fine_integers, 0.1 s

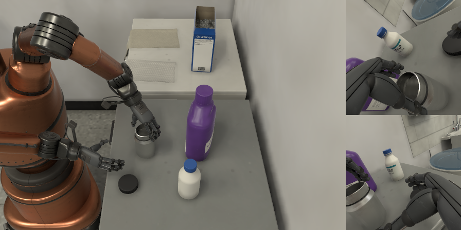R 255 433 94, -53 76 -37, 82 57 0, 81, tips 13 -16 100, 18 95 101, 3 96 102, -10 96 99. L 186 531 122, -1 -1 -100, -65 -76 1, 81, tips 13 9 104, 18 -88 105, 4 -88 105, -11 -88 102. Camera 953 620 1033, -68 1 -73, 1 100 1
25463,43335,9438,-9308,-17738,-6250,8060,1297,-1607,9988,1752,9474,10078,348,9558,10210,-1027,9629,9896,18644,53073,12200,29374,-10811,-21,8060,1285,898,10370,1811,-8805,10456,352,-8792,10521,-1075,-8820,10231

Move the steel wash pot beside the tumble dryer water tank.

25455,43334,9443,-9309,-17738,-6251,8060,1288,-1628,9977,1745,9480,10073,350,9575,10189,-1038,9625,9858,18668,53095,12559,29375,-10814,-20,8060,1294,878,10376,1727,-8874,10450,361,-8837,10505,-1070,-8842,10225
